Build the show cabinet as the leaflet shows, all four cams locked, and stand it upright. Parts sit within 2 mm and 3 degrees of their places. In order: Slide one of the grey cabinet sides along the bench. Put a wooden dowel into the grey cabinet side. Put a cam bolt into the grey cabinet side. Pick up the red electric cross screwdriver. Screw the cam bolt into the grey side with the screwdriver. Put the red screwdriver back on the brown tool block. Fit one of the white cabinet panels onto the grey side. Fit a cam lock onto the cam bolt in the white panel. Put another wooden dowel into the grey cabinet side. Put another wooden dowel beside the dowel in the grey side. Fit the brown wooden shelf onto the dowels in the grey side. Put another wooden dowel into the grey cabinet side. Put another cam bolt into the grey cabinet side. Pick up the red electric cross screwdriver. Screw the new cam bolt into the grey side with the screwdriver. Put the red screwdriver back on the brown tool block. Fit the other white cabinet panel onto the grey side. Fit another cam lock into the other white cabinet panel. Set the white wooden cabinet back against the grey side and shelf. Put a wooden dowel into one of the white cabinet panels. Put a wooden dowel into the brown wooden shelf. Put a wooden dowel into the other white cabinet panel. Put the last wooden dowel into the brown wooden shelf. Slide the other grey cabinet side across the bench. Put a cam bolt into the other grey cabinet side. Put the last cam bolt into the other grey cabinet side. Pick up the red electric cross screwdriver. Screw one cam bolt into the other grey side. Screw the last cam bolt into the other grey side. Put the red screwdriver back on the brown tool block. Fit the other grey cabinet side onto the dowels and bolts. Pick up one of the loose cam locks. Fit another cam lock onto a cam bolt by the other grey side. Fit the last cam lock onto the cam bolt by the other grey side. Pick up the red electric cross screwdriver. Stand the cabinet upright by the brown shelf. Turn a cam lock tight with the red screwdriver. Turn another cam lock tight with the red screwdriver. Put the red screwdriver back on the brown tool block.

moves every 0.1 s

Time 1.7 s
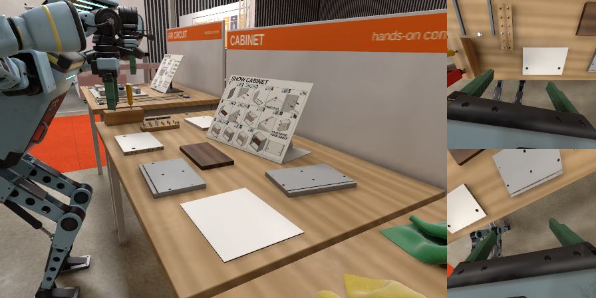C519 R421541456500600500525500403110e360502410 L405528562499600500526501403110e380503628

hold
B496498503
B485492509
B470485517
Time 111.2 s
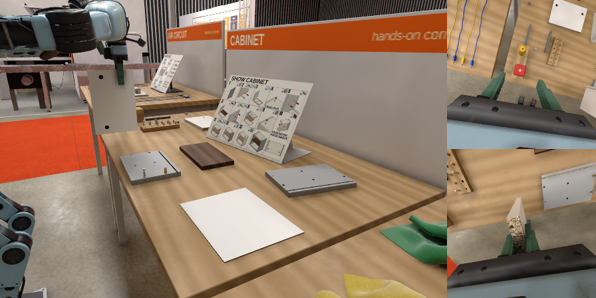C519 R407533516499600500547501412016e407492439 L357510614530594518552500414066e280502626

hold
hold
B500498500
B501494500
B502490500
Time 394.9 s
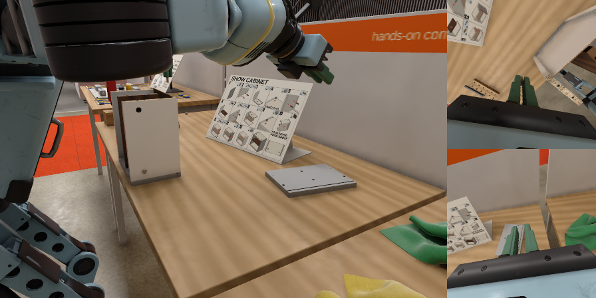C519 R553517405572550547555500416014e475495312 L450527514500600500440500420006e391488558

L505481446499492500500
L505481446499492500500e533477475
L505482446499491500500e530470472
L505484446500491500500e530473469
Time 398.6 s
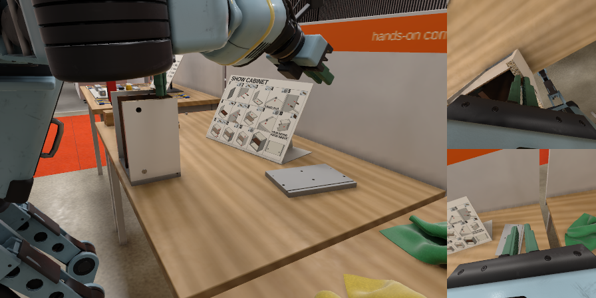C519 R553517405572550548555500417014e475495312 L456533449501600499471500404006e428479522

L499501500500500500515
L499501500500500500508
hold
hold
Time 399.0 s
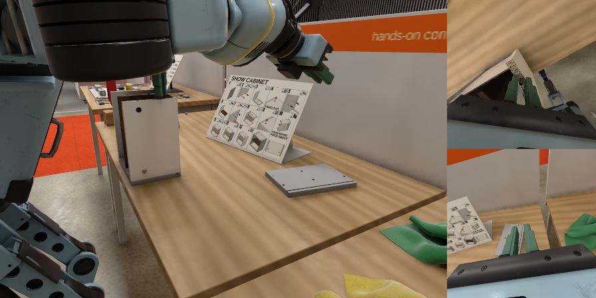C519 R553517405572550548555500417014e475495312 L456533449501600499471500404014e428479522

L500499500
L499493501
L498487501
L498490500
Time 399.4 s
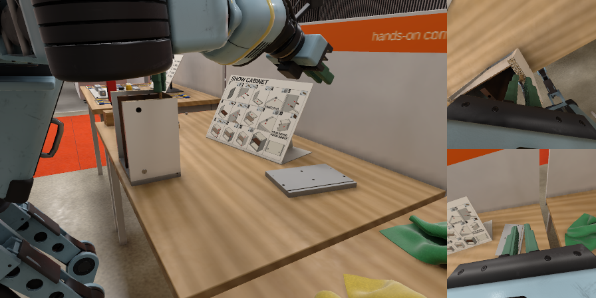C519 R553517405572550548555500417014e475495312 L455530449501600499471500404014e428477522

hold
L500500500
hold
L500500500500500500486
hold
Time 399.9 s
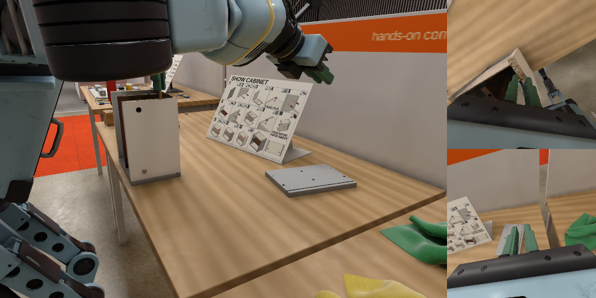C519 R553517405572550548555500417014e475495312 L455530449501600499471500404007e428477522

hold
hold
L500502500
L500508500
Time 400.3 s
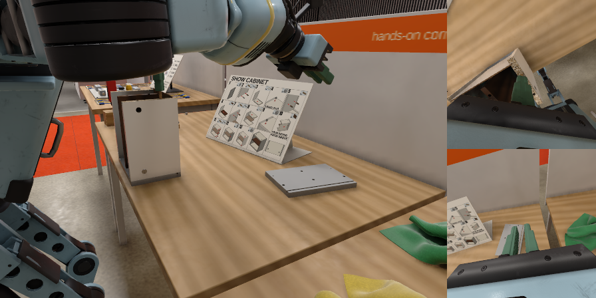C519 R553517405572550548555500417014e475495312 L455530449501600499471500404000e428477522

L500515500e501506501
L500523501e502509500
L500526501e503512499
L500523501e503512499
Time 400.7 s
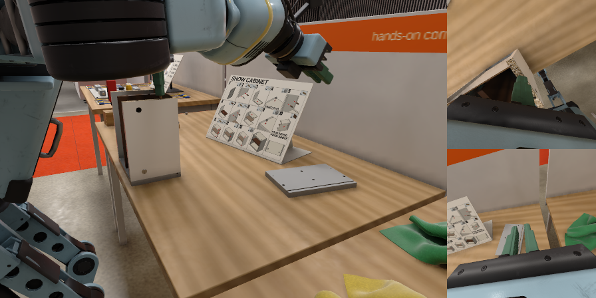C519 R553517405572550548555500417014e475495312 L455533449502600499471500404000e428478522

L500520501e502509500
hold
hold
L500515501501500502520
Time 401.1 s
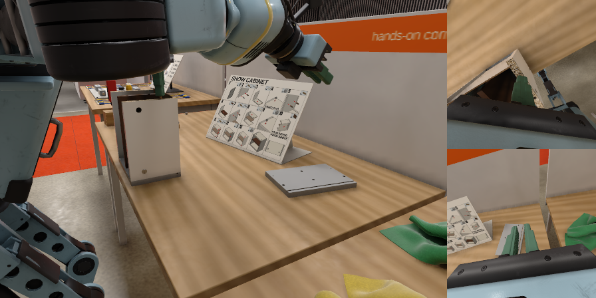C519 R553517405572550548555500417014e475495312 L455533449502600499471500404000e428478522

L500509501
L500497502
L500478504500501500500
L496470514500503500500
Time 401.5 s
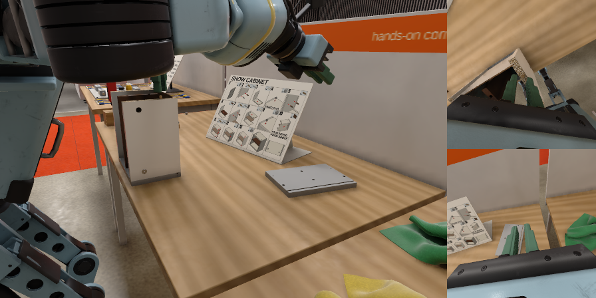C519 R554517405572550548555500417014e475495312 L455529451501600500470500405020e427477523

L494476526500504500500
L493485541500506500500
L490493550500508500500
L489496554500508500500e465504542
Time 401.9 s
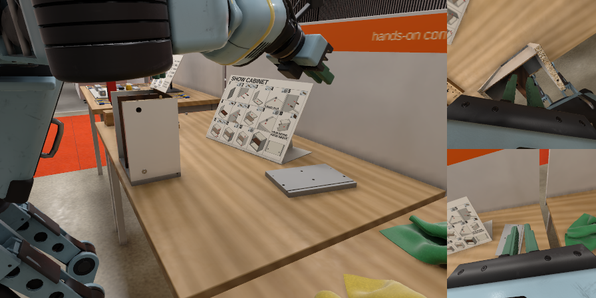C519 R553517405572550548555500417014e475495312 L452523466501600500462500407020e418476536

L489497555500508500500e462504539
L489498555500509501500
L489500554501509501500
L489503554501508500500
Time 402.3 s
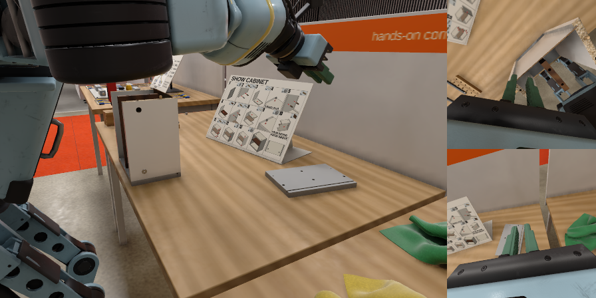C519 R553517405572550548555500417014e475496312 L447522490501600499451500413020e401479551

L490507554500508500500
L490512553500508501500e459514522
L490515552501508501500e460512518
L490518551501508500500e460512515
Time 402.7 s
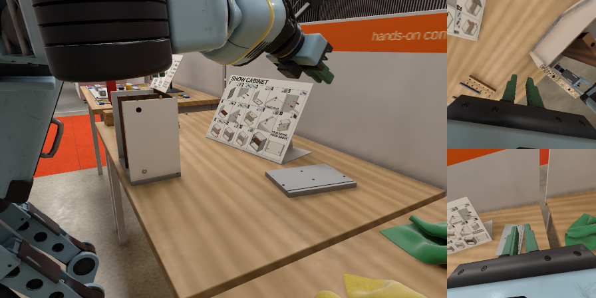C519 R553517405572550548555500417014e475495312 L442527513500600499441499420020e383485561

L490520551501508500500
L490521551501508500500
L490521551500508500500
L490523549500507500500
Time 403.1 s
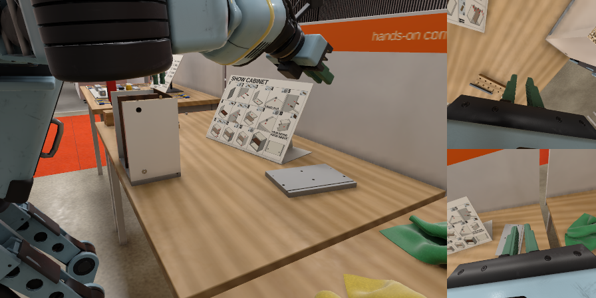C519 R553517405572550548555500417014e475495312 L438536535500600499431500427020e367491565

L491525548501507500500
L491529546501507500500
L492531545500507500500
L492533544500507500500e485506500
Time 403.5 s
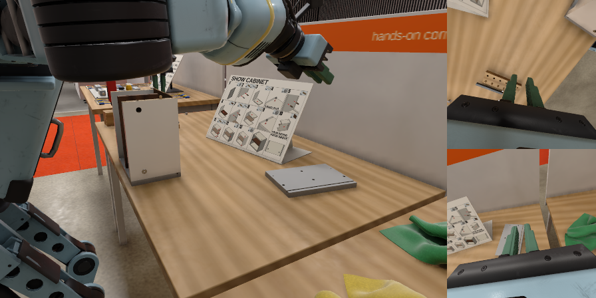C519 R553517405572550548555500417014e475495312 L433550557500600499423499436020e356496566

L492534543501507500500
L492535543501507499500
L492536542500507500500
L492535542500506500500
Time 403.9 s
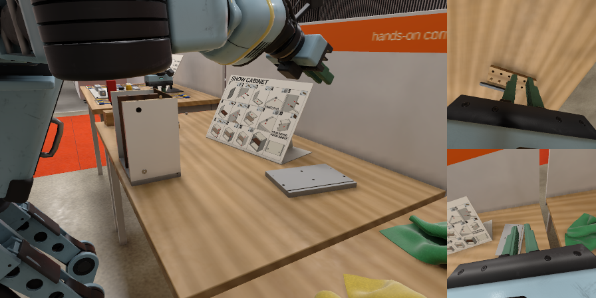C519 R553517405572550548555500417014e475495312 L429563573500600499418500443020e353500565

L492535541501506500500
L493534540501506499500
L494532536500506499500
L496524527500504500500
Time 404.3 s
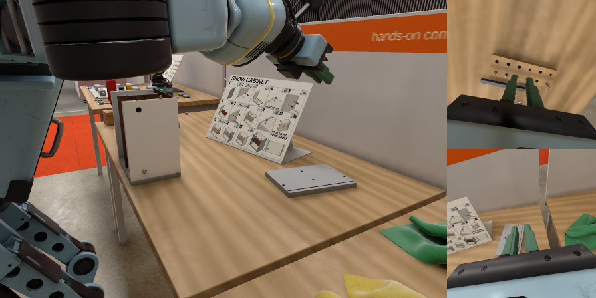C519 R553517405572550548555500417014e475495312 L426578590500600499413500451020e355504565

L498514517501503500500
L500506508
hold
hold
hold
